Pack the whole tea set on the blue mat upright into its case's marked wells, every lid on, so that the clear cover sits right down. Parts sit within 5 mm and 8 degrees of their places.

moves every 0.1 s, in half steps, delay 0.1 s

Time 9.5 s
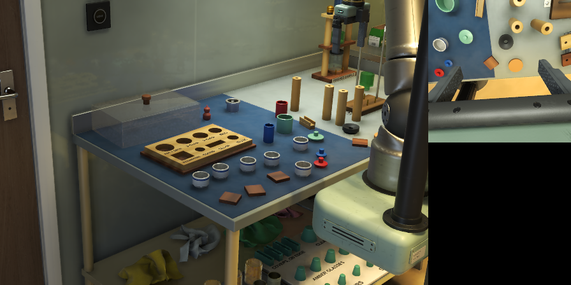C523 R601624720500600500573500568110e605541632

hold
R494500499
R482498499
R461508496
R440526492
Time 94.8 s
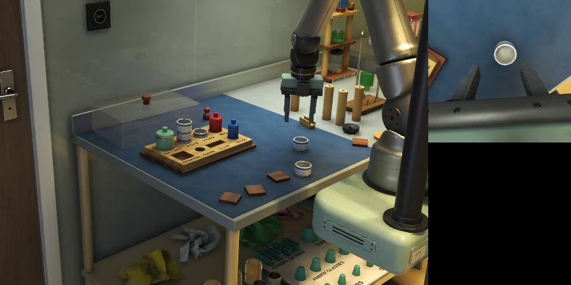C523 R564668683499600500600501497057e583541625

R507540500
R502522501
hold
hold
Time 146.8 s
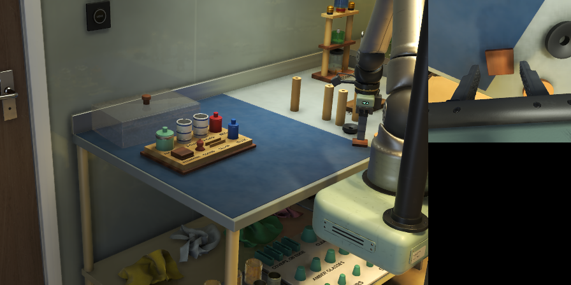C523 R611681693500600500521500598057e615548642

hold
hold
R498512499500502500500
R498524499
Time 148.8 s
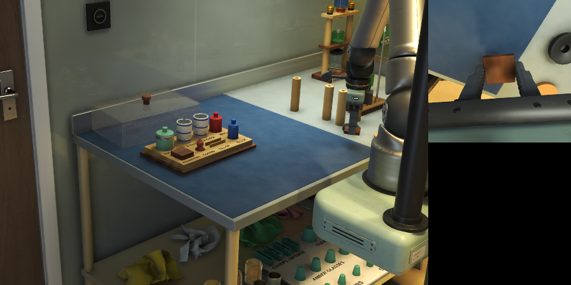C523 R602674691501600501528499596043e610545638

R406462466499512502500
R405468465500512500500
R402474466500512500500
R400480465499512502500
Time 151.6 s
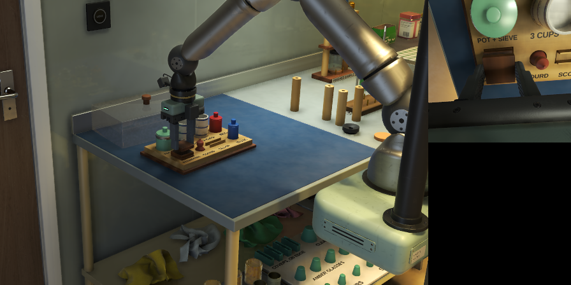C523 R484674651500600500571500570043e548559621

R501514498
R500514500
R500508500
hold
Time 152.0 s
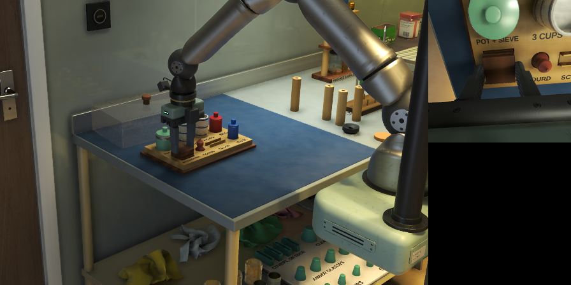C523 R484676651500600500571500570043e547560622

hold
R500502500500500500510
hold
hold
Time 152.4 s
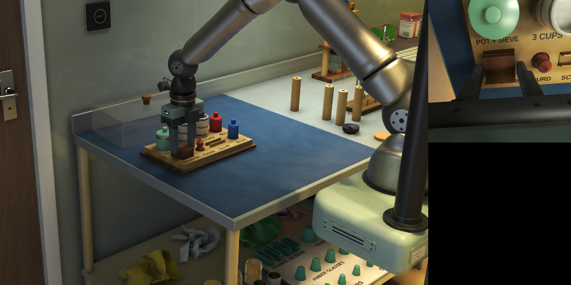C523 R484676651500600500571500570053e547560622

hold
R500492500
R500478500
R497460505502500501500
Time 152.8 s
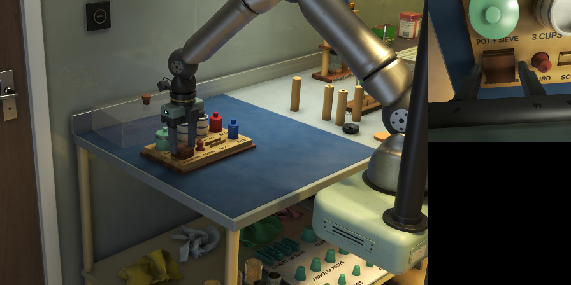C523 R484675651500600500571500570053e547560621

R490448517504502505500
R480446539508504510500
R468450567512504512500
R458458584515506514495
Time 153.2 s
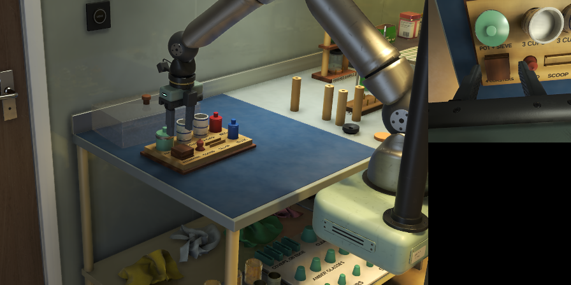C523 R480664657495600505573500569053e551556620

R454466591515506514500
R453472593515506514500
R452476597517506515500
R453480596517506515500
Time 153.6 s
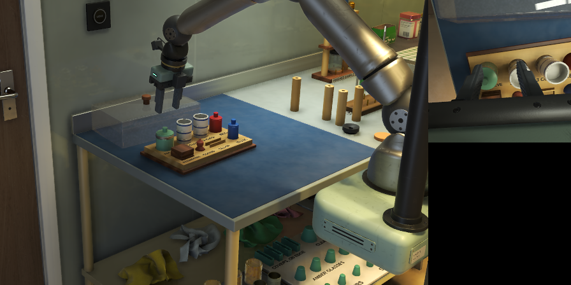C523 R470657678486597517576500565048e549560624

R452484597517506515500
R451488596517506515500
R451490596517506515500
R457496589517506515500
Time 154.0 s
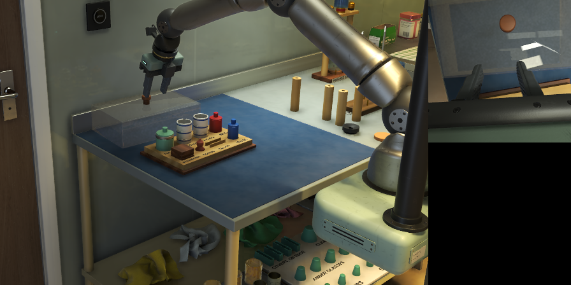C523 R460653700477592530579500562048e544570630

R464504574514506513500
R474510552511504509500
R486516529509502505500
R492512509
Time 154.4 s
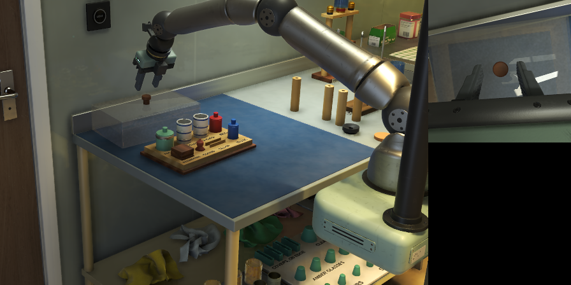C523 R454654714472588539581500559048e540582636

R497506501
hold
hold
hold
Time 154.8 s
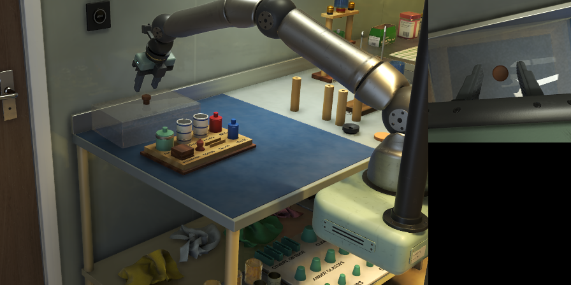C523 R453655715471587541581500559048e539584636

R501520498
R501538498
R500540500
R500530500
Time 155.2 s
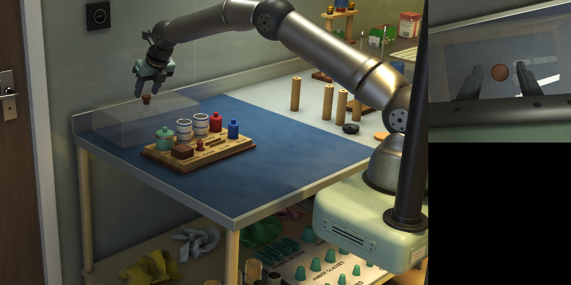C523 R453661715471587541581500559048e538585636

R500518500
R500508500
hold
R500500500500500500468
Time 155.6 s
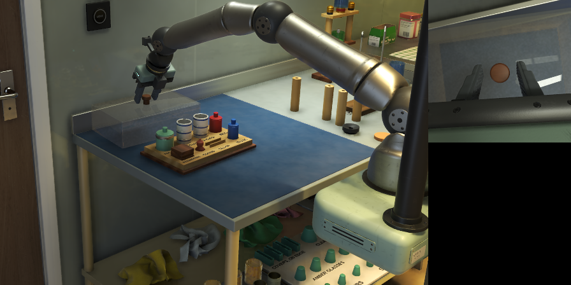C523 R453664715471587541581500559048e538587637

hold
hold
hold
R500498500
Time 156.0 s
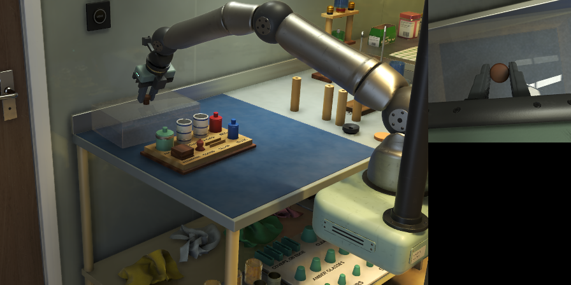C523 R453664715471587541581500559026e538587637

R500486500
R503466499
R507442495
R514426485499498502500
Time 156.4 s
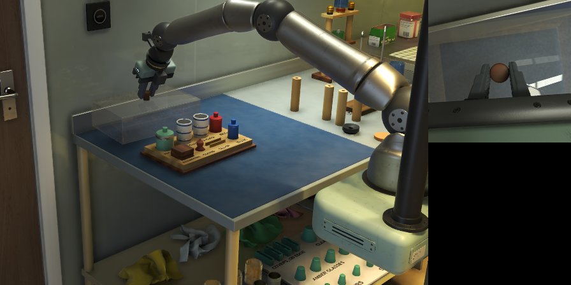C523 R454659715471587541581500559026e538585636

R525422473500496500500
R537428464500496500500
R544442456
R550452450500498500500
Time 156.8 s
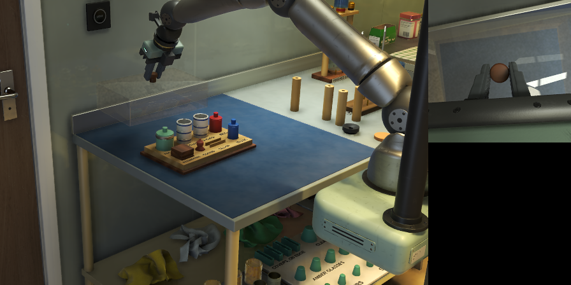C523 R459645709470587540580500560026e545570632

R555462446500496500500
R559470442
R562478441501498498500
R560484440501496498500
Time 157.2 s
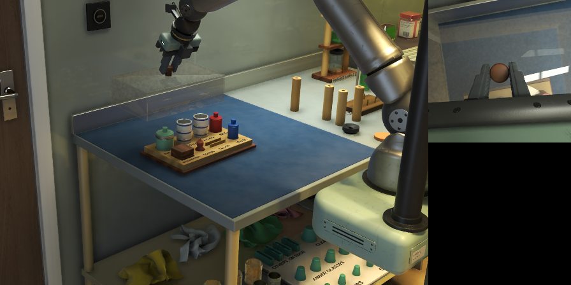C523 R472636696468586539578500562026e556553622

R560492440498496499500
R562500441498498499500
R560510440500498500500
R556520444500498500500
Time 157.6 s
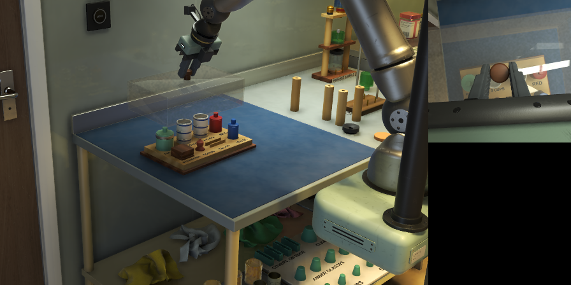C523 R486635682468586539577500564026e566541612

R538534462498498499500
R521546480498498499500
R510558492
R502562497501496498500
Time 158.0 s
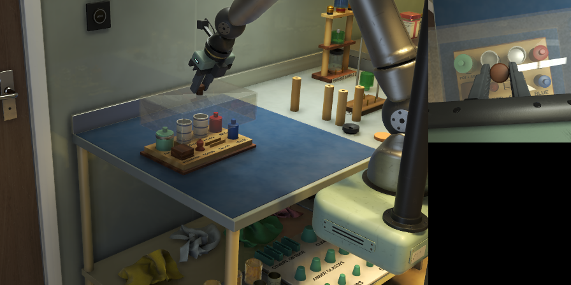C523 R493644674467587538576500565026e570538607

R500550500
R502532501
R501514498
hold
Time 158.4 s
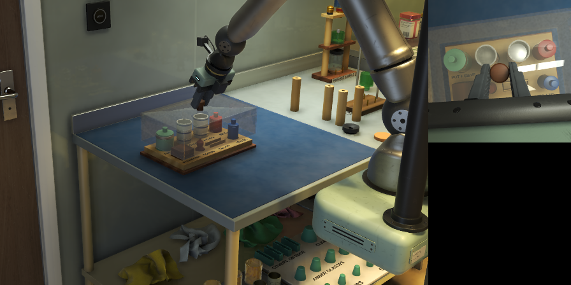C523 R493654674467587538575499567026e565542610

R500498500
hold
R500500500
R500506500
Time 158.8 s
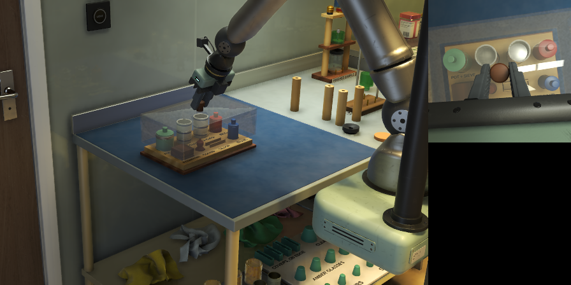C523 R493654674467587538575499567026e564542610

R500516500
R501520498
R501522498
R502522501
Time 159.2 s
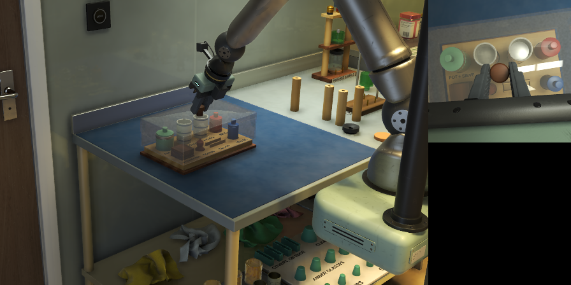C523 R493657674467587538575500567026e562543610

R502518501
R500510500
R500506500
hold
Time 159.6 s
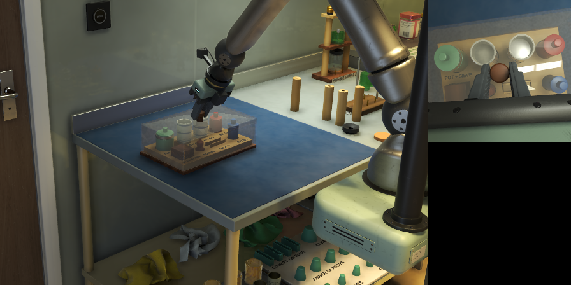C523 R493661674467587538575499567026e560545611

hold
R500502500500498500516
hold
R500500500
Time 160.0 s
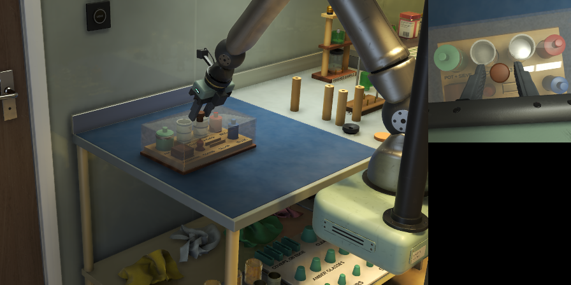C523 R493662674467587537574500567042e560545612

hold
R501492498
R505482496
R511464490
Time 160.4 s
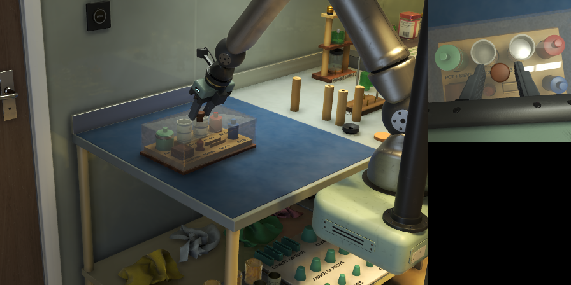C523 R494660674467587537574500567042e560545611

R516444484
R519430479
R521422475
R520424477
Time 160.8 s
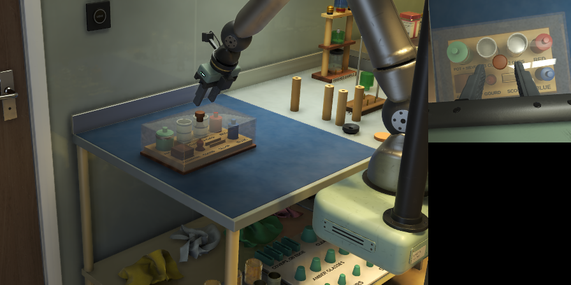C523 R497647670467587537574500567042e569538607

R518434481
R513452486
R507472492
R502488497
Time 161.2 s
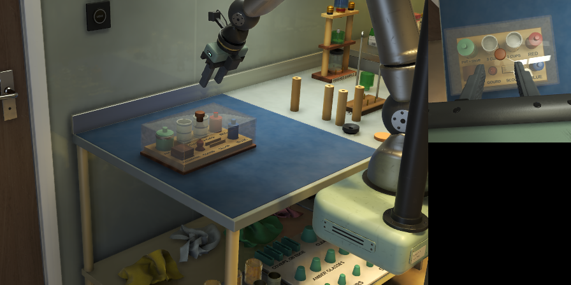C523 R501635666467587537574499567042e580533600

R500496500
hold
hold
hold
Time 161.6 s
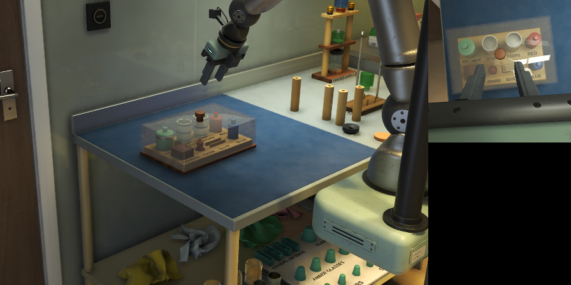C523 R501633666467587537574500567042e581532599

hold
hold
hold
hold
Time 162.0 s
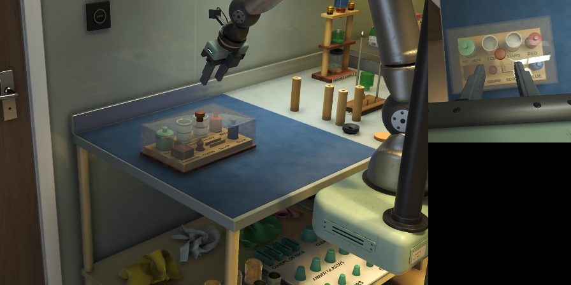C523 R501633666467587537574500567042e581532599

hold
hold
hold
hold
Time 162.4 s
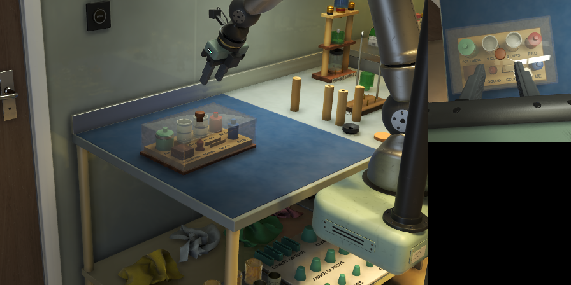C523 R501633666467587537574500567042e581532599

hold
hold
hold
hold
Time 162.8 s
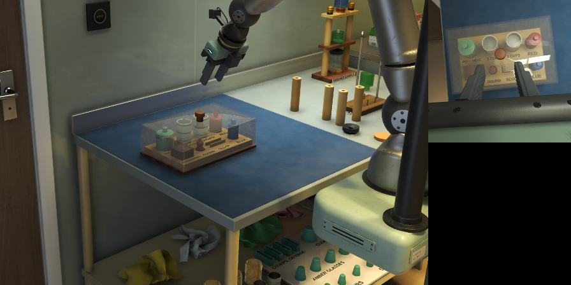C523 R501633666467587537574500567042e581532599

done
